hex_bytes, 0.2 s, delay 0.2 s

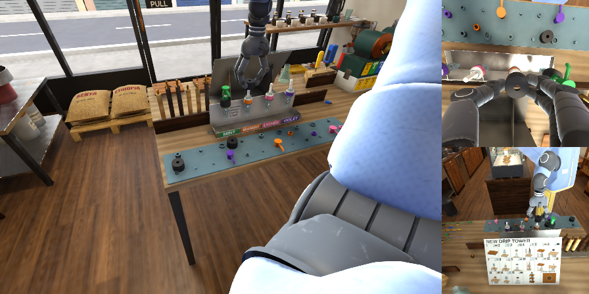R 124 348 813, -3 100 -1, -94 -3 -33, 36, tips 0 -29 176, 15 29 178, -15 30 177. Base. Camera 1374, 0 66 75, 100 0 0

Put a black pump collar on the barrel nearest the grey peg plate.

8047FD85B800800800DBD800800800800800800800800800800800800
